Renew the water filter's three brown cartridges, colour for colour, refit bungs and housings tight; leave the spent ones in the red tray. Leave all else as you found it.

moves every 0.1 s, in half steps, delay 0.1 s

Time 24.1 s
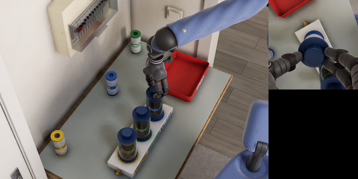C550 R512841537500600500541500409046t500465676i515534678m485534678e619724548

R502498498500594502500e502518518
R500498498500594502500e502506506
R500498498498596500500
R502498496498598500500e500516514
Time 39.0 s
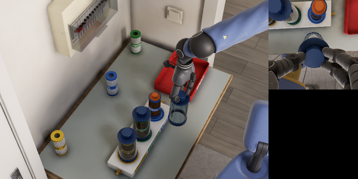C550 R538828516500600501560500580032t500473676i515528677m485527677e645713535

R500596496500516500500e465542549
R500578496500516500500e471536539
R500550496e483526528
R500530496500504502500e490518518
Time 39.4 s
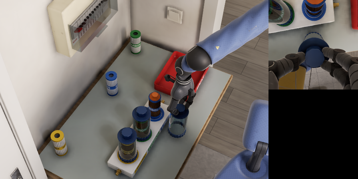C550 R539849515501600500569500572032t500473676i515528677m485527677e636721545

R500512496
hold
hold
hold
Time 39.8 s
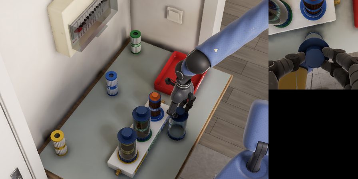C550 R539853515500600500570500571032t500473675i515528677m485527677e635722547

R500502498500498500500t500523492i500482495m500482495
R500498498t500508498i500494499m500494499
Rt500499500i500501500m500501500
R500496496t500498500i500502500m500502500
R500478496t500497500i500503500m500503500
